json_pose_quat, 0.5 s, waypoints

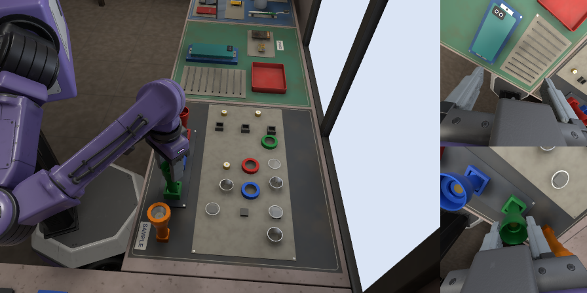R 299 -408 106, 0 0 -100, 41 -91 0, 41. L 581 82 230, 0 0 -100, 0 -100 0, 94. Base. Camera 224 -873 722, 26 60 -75, 94 -35 4
{"right": {"position": [0.299, -0.408, 0.106], "rotation": [0.002, 0.978, 0.207, 0.001], "gripper": 0.041}, "left": {"position": [0.581, 0.082, 0.230], "rotation": [0.000, -1.000, 0.000, 0.000], "gripper": 0.094}, "base": [0.000, 0.000, 0.000]}

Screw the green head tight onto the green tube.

{"right": {"rotation": [0.000, 0.906, 0.423, 0.001], "gripper": 0.052}}
